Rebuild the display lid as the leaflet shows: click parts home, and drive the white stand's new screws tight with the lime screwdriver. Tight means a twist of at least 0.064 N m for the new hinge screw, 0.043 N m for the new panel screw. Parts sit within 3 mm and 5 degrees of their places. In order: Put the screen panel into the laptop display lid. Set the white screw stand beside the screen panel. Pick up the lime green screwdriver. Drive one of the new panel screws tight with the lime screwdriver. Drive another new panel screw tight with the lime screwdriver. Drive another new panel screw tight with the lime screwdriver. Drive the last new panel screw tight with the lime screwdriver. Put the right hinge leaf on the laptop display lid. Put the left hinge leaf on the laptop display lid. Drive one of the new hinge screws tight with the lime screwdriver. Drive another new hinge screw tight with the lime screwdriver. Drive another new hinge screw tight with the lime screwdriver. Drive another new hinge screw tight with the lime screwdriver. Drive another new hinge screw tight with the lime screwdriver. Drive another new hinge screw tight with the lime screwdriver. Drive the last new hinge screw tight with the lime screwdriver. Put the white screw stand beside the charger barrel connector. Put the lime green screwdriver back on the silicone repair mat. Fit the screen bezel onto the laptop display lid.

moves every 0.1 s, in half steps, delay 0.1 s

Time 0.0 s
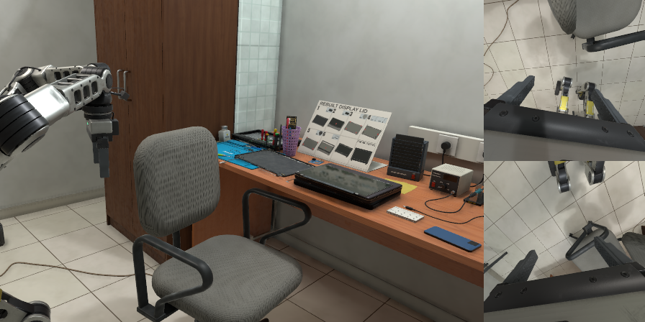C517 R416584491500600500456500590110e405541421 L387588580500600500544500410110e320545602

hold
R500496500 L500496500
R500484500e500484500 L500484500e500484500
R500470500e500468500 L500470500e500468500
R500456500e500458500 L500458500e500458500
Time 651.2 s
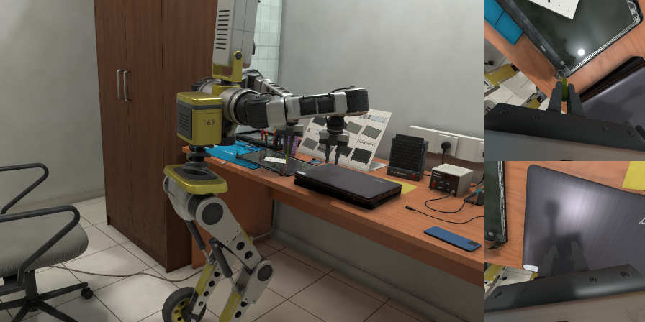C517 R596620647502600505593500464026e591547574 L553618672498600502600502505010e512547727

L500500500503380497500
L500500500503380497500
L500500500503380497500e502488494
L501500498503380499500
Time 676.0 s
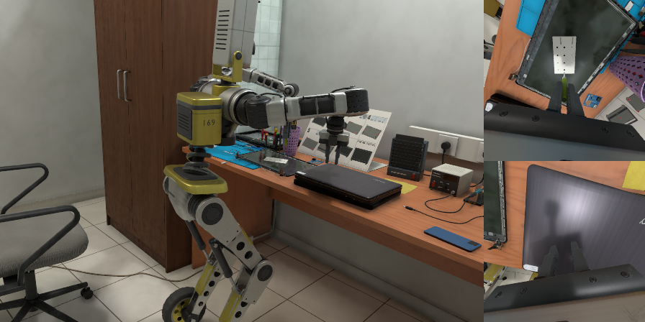C517 R596620647502600505593500464026e591547574 L555611711498600502548499588010e492538738

hold
L500500500500500500500
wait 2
L500508500
L500518500
L498526499
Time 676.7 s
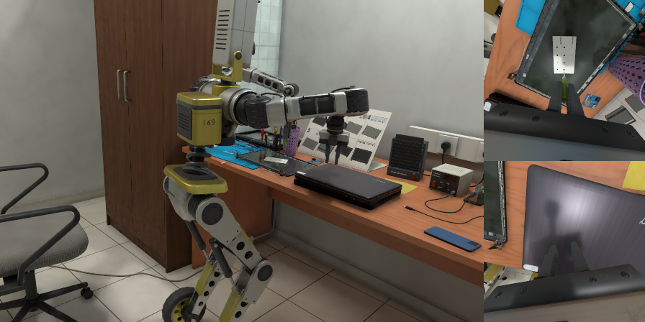C517 R596620647502600505593500464026e591547574 L555612711498600502548499588010e492539738

L498528499
L500518500
hold
L500490500
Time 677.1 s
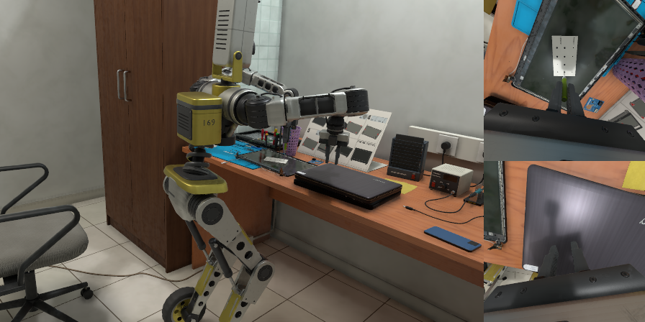C517 R596620647502600505593500464026e591547574 L555616711498600502548499588010e493541739

L500478500
L500476500
L501482498
L500490500
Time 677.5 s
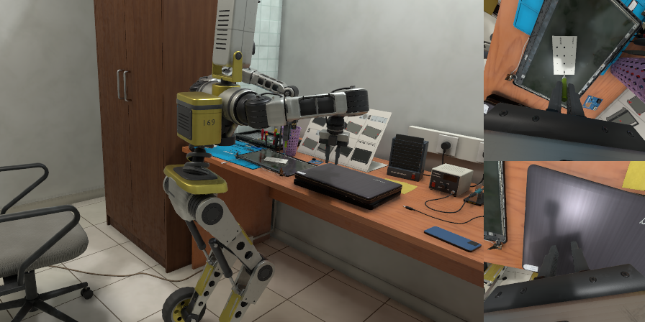C517 R596620647502600505593500464026e591547574 L555612711499600502548499588010e492539738

L500496500
hold
hold
hold
